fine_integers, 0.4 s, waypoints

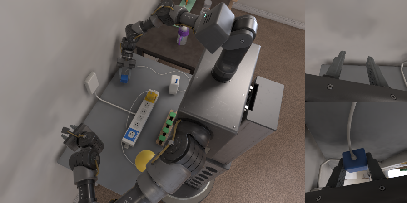R 537 -191 53, -16 69 -70, -92 -37 -15, 41. L 561 277 225, 80 -14 -58, -18 -98 0, 45. Base. Camera 103 472 1176, 16 -46 -87, -91 -40 4
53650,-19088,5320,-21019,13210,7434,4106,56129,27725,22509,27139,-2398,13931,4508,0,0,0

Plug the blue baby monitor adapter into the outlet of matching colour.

49998,-13760,6997,-22084,6956,5622,3107,56150,27742,22491,27142,-2396,13926,4508,-10,0,0
